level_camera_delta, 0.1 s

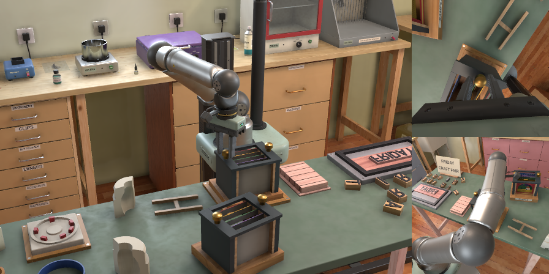R 53 759 1459, 0 100 0, -79 0 61, 32. Base. Camera 934, 0 44 90, 100 1 0

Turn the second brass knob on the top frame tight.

R500500501500498500500 B500500500
